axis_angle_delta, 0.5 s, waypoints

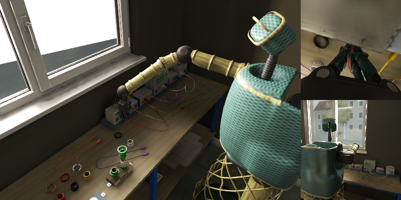R 825 224 87, -1 -1 -100, 4 -100 0, 11. Camera -107 1064 1162, 51 -62 -59, -77 -64 1

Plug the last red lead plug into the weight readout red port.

position: 0.9 0.0 0.1; rotation: -0.01 -1.00 -0.03 0.4; gripper: 0.0
